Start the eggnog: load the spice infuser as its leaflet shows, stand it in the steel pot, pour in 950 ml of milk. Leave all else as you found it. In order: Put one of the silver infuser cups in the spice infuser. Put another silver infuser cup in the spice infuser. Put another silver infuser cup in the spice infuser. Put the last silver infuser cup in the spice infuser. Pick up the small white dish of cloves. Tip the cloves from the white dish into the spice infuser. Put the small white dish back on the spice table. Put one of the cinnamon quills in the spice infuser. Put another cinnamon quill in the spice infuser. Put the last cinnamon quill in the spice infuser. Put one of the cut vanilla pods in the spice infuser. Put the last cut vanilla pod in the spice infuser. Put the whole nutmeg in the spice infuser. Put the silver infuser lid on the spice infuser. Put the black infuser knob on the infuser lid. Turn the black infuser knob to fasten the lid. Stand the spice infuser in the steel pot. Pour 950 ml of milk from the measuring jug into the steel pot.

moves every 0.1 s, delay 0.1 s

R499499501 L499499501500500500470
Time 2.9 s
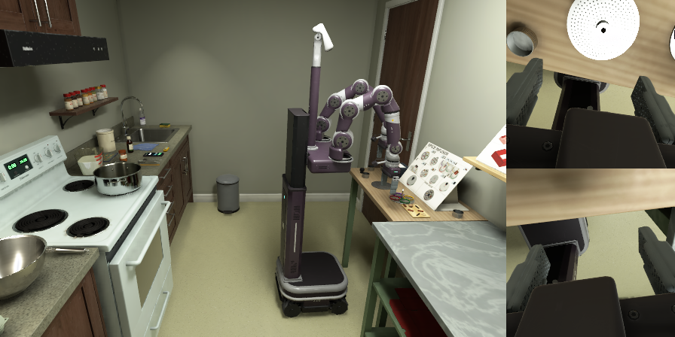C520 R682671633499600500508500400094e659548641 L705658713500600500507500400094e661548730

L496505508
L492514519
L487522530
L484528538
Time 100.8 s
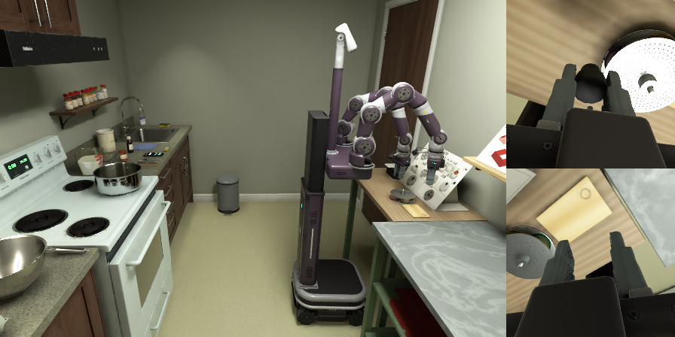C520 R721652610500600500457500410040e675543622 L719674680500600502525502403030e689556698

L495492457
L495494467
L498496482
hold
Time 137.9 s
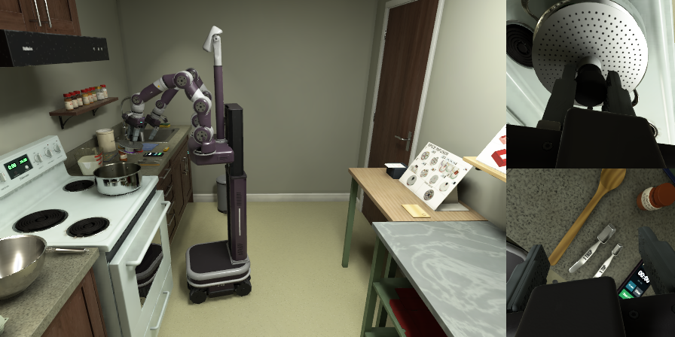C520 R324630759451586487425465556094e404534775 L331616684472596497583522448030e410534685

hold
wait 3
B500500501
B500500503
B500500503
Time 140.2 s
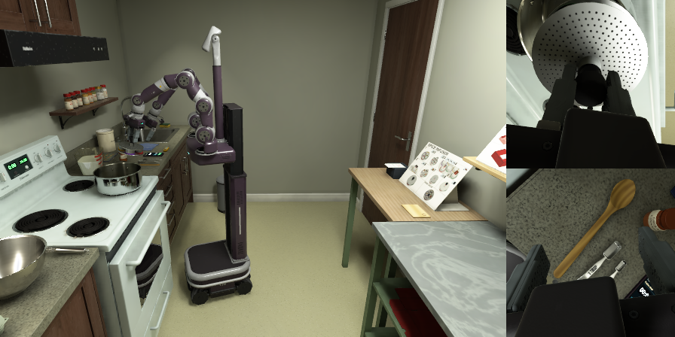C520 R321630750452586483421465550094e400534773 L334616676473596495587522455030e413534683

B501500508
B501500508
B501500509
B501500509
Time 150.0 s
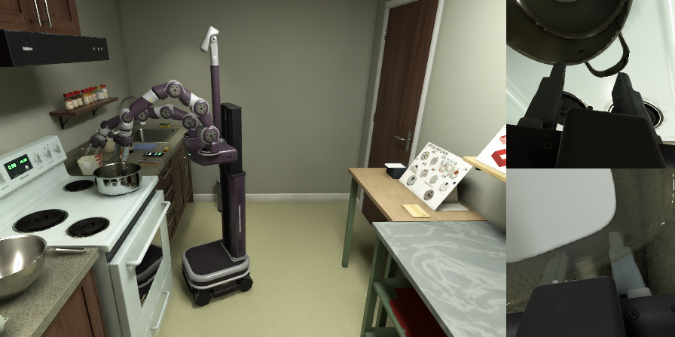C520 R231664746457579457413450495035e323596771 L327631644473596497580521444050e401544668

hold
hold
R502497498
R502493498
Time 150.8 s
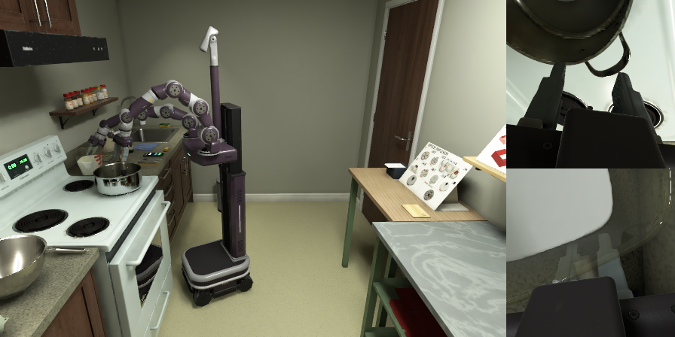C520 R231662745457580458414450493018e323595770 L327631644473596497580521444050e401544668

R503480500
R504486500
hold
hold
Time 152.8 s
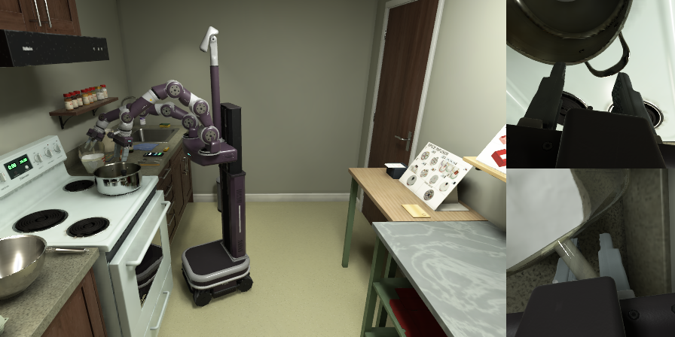C520 R231651746457580458414450494020e324588770 L327631644473596497580521444050e401544669

hold
hold
hold
hold
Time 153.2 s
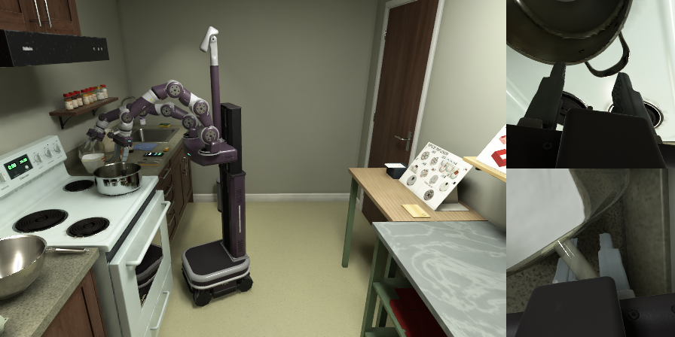C520 R231651746457580458414450494020e324588770 L327631644473596497580521444050e401544669

hold
hold
hold
hold
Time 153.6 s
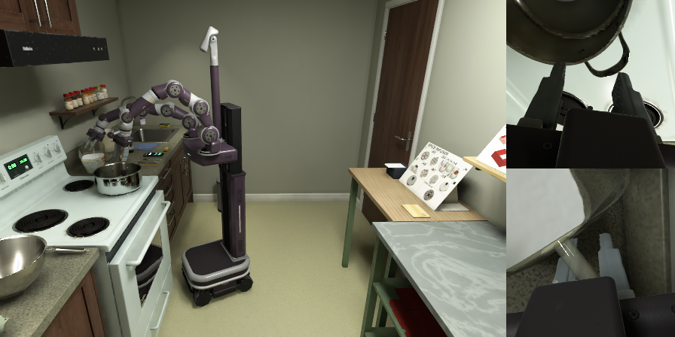C520 R231651746457580458414450494020e324588770 L327631644473596497580521444050e401544669

hold
hold
hold
hold
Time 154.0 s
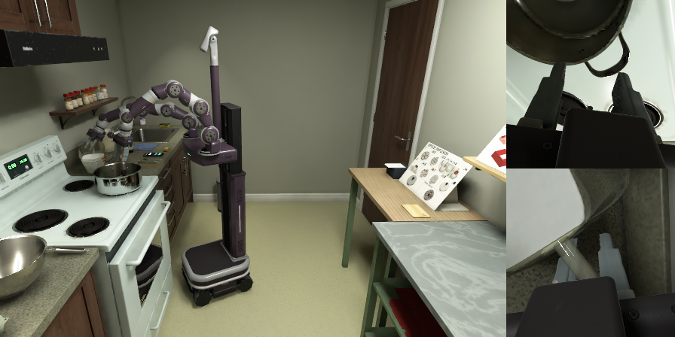C520 R231651746457580458414450494020e324588770 L327631644473596497580521444050e401544669

hold
hold
R504496501497502498500
R505498503495505498500
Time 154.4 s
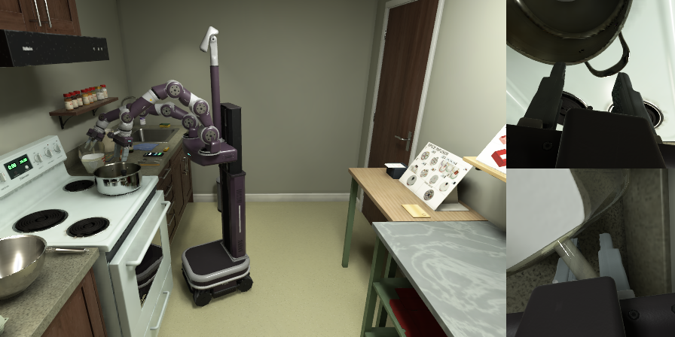C520 R231651746457580458414450494020e324588770 L327631644473596497580521444050e401544669

R506500506493508497500
R508503508492510496500
R509506508492511496500
R511508507491512496500
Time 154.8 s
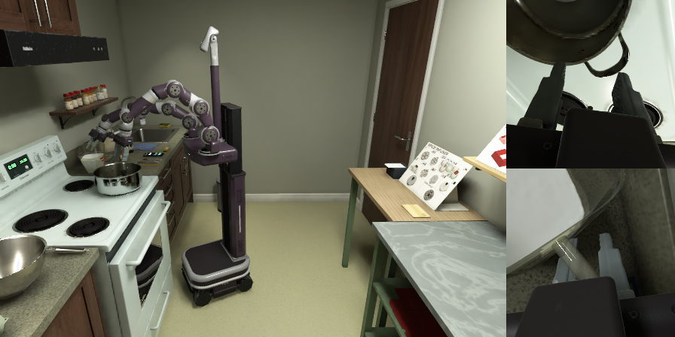C520 R232652749453577456413452511020e325586772 L327631644473596497580521444050e401544669

R512510506490513496500
R513511505491513497500
R513511504493511498500
R512511503495510498500
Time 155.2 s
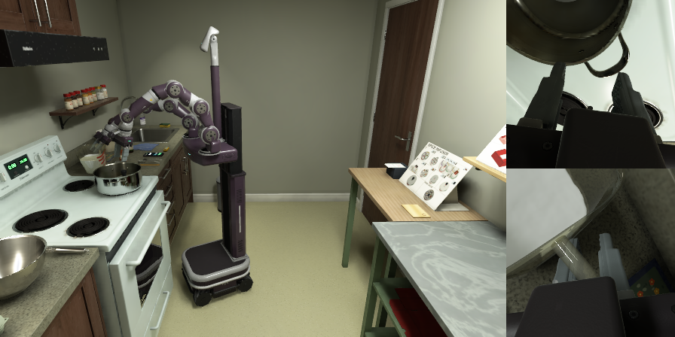C520 R236657752446571455416459535020e329584774 L327631644473596497580521444050e401544668

R510511502496509499500
R509510501498507500500
R507507500499505500500
R506504499500504501500
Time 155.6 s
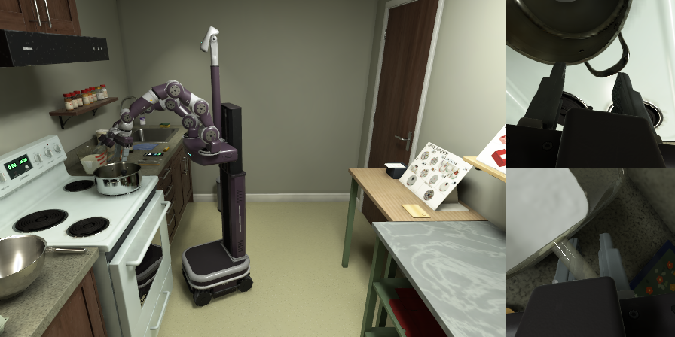C520 R240661753441569457421463549020e332584775 L327631644473596497580521444050e401545668

R504502498
R503501498501500500510
hold
hold
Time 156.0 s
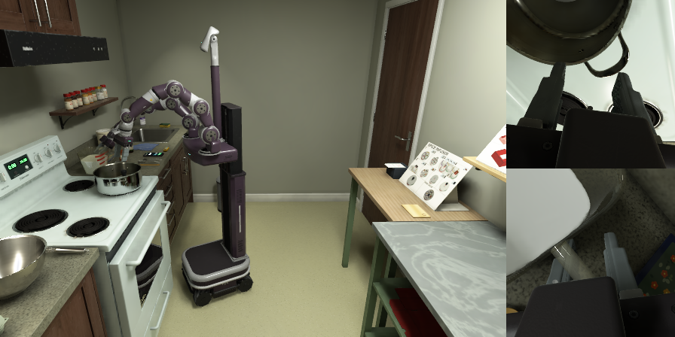C520 R240662754440568458422464551030e333584774 L327631644473596497580521444050e401544668

hold
R502498498501499501515
R507493501
R512488505500499500535
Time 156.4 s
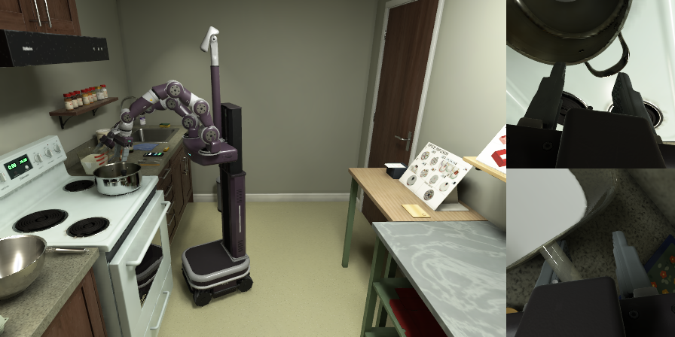C520 R241662754440568459422462551045e333583774 L327631644473596497580521444050e401544668

R514485509502497498500
R514486509505494495500
R511489508507492493500
R509493507508490492500
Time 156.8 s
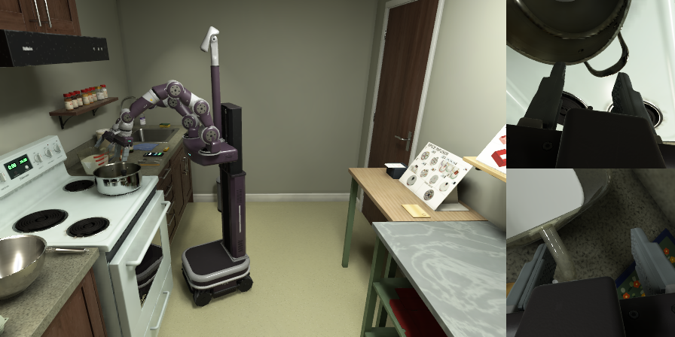C520 R246656757445573459418464544080e336577776 L327631644473596497580521444050e401544668

R508494508508489491500
R509493508509489491500
R509492509509489491500
R509493508508490492500
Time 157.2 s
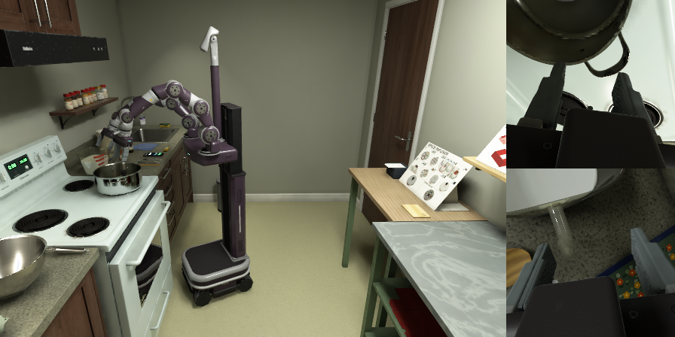C520 R249653761462584461408470526080e334573777 L327631644473596497580521444050e401544668

R506496505505494495500
hold
hold
hold
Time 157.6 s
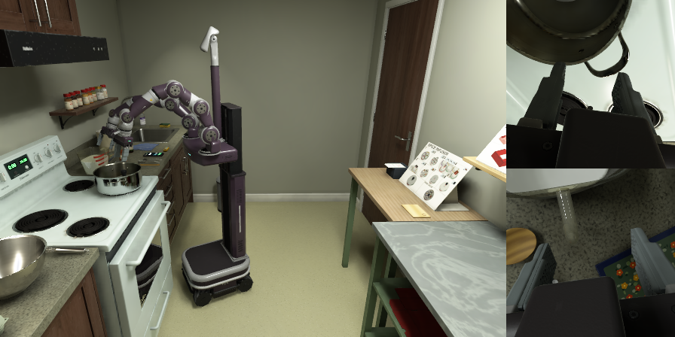C520 R251652763470588463405475517080e332574777 L327631644473596497580521444050e401544668

hold
hold
Re497497500 L502500500e497497499
Le496495499
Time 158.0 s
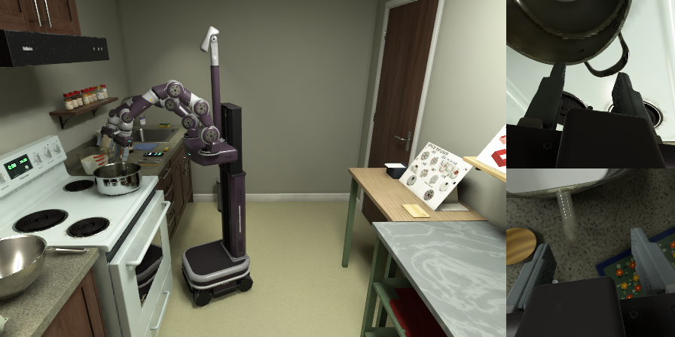C520 R251652763470588463405475517080e332574777 L327631644473596497580521444050e401544668

Re497496500 Le495494498
Re497496500 Le495493498
R501500500e496495500 Le494492498
Re496494500 L501500499e493491497
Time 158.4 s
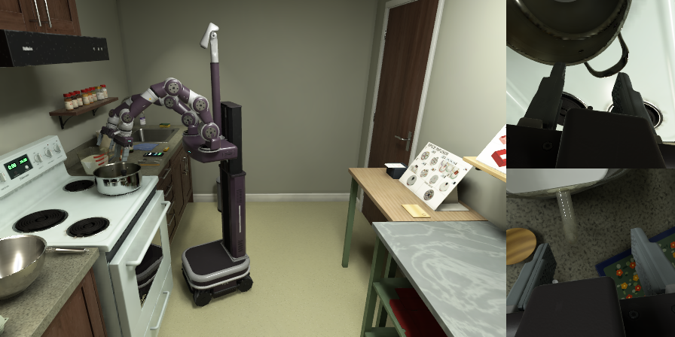C520 R251652763470588463405475517080e331571777 L327631644473596497580521444050e399541668

Re496494500 Le493490497
Re496494500 Le493490497
Re496494500 Le493490497
Re496494500 Le493490497
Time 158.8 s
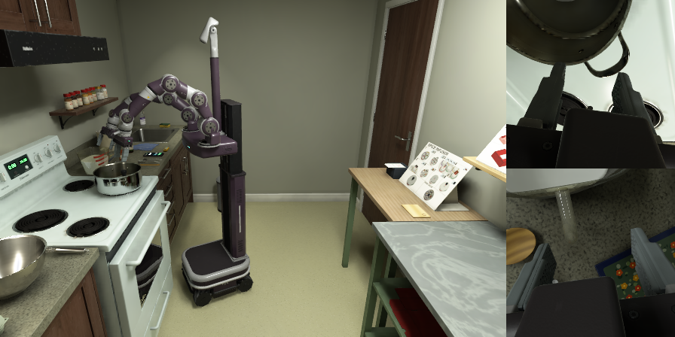C520 R251652763470588463405475517080e329568778 L327632644473596497580521444050e397537667

Re496495500 Le493491498
Re497496499 Le493492497
Re497496499 Le493492497
Re497496499 Le494492497
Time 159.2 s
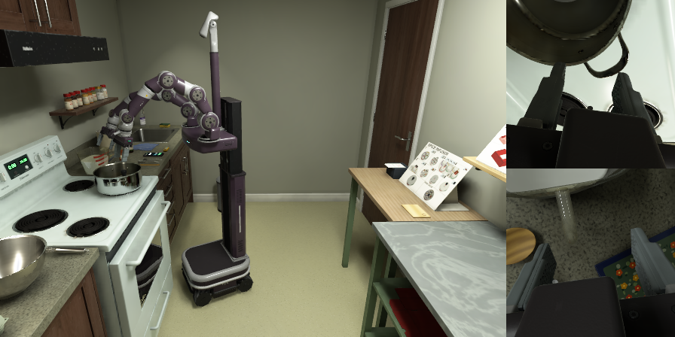C520 R251652763470588463405475517080e328566778 L327632644473596497580521444050e394533665

Re497496500 L502499500e494494498
Re497497500 Le495494498
Re497497500 Le495495498
Re498497500 Le495496498
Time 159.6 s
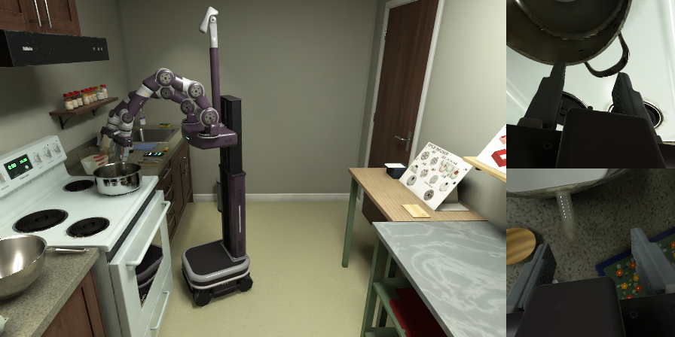C520 R251652763470588463405475517080e326564778 L327632644473596497580521444050e391529664

Re498498500 Le495496498
R501497500e498499500 Le495496498
Re499499500 Le496497498
Re499499500 Le497498499
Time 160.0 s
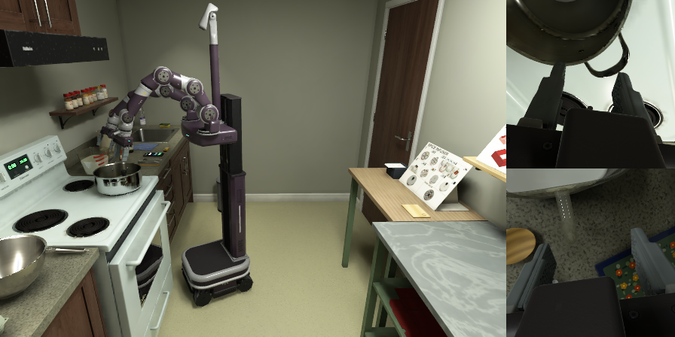C520 R251652763470588463405475517080e325562778 L327632644473596497580521444050e389527664

Re499499499 Le497498499
Re499500499 Le497498499
Re499500499 Le497498499
Re499500499 Le498498499
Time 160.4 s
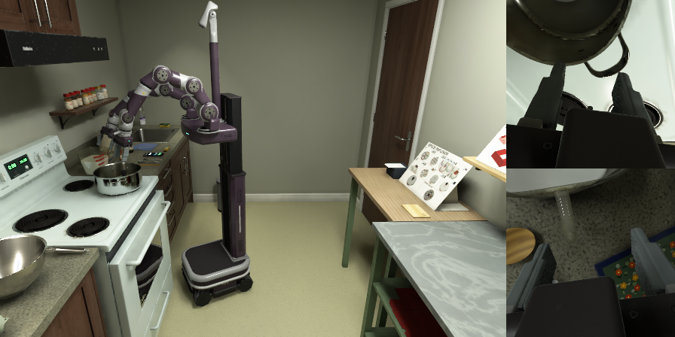C520 R251652763470588463405475517080e325562778 L327632644473596497580521444050e388526663

Re499500499 L502498500e498499499
R502498499e499500499 Le498499499
Re499500499 Le498499499
Re499500500 Le498500499
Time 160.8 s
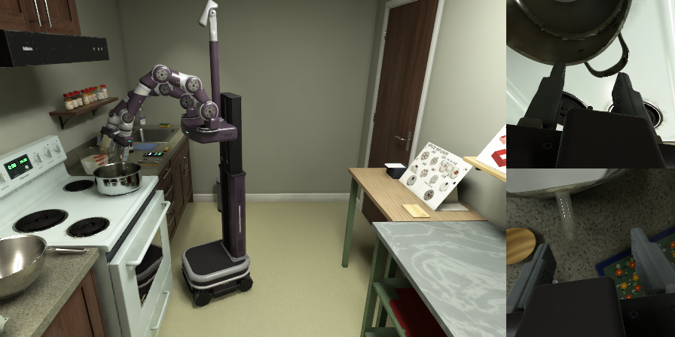C520 R251652763470588463405475517080e325561778 L327631644473596497580521444050e388525663

Re499501500 Le498500499
Re499501500 Le498500499
Re499501500 Le498500499
Re499501500 Le498500499
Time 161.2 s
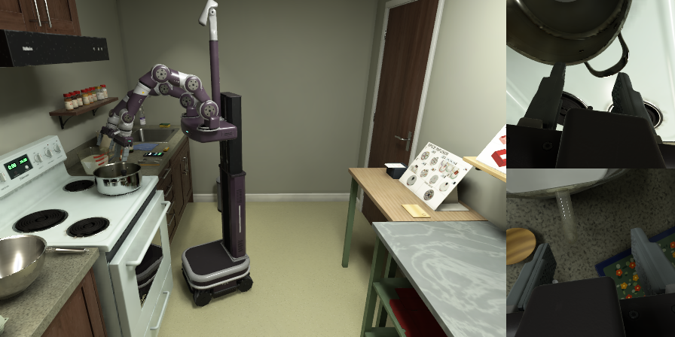C520 R251652763470588463405475517080e325561778 L327631644473596497580521444050e387524663

Re499501500 Le498500499
hold
R502499495501500500460 L502499496e495499496
R504501487501502501460 L502499489
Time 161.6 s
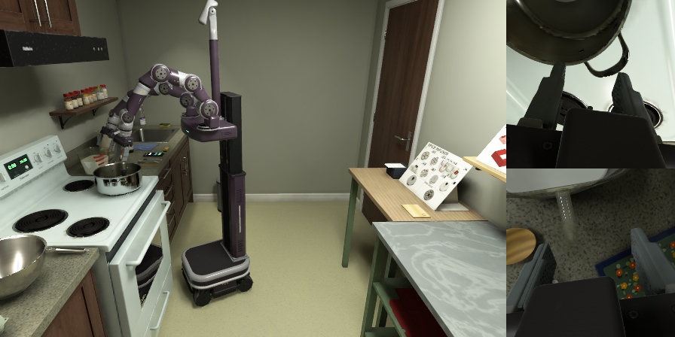C520 R251652763470588464405475517075e325561778 L327631644473596497580521444050e387524663

R505503481500503501479 L502499484
R506505477500503500500 L503500481
R502509480 L503499481
R498516484500501500500 L503499483
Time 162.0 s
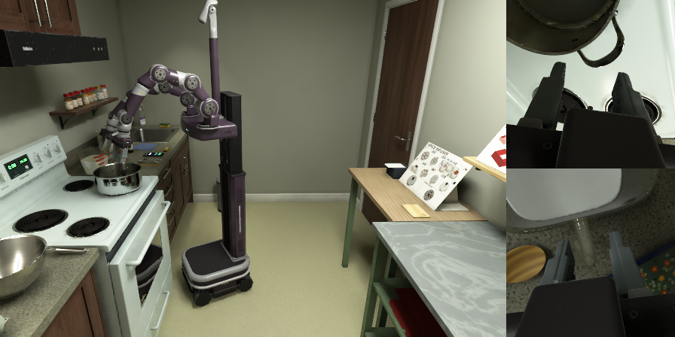C520 R252654754469588465405475521038e325559773 L328631637473596497580521444050e386524659

R495520489 L502498489
R494519492 L502498495
R495516494500500501500 L501499499
R497512495
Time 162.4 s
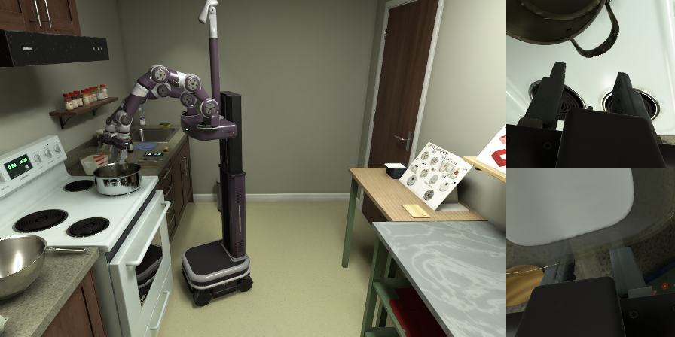C520 R249663750469589465406475521038e323568770 L328631633473596497580521444050e387525656

R498506496
hold
hold
hold
